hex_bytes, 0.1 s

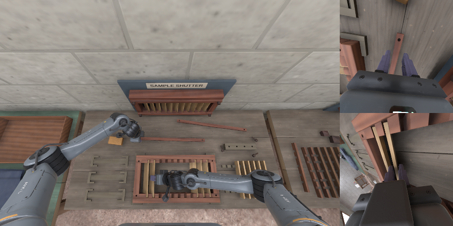R -95 902 -63, -64 77 0, 77 64 0, 16. L -197 887 176, 0 100 0, 1 0 100, 34. Base. Head 0 69. Camera 943, 0 93 36, 100 0 0

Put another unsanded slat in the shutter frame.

80080B7E9800800800C34800800800800800800A3A800800800800800
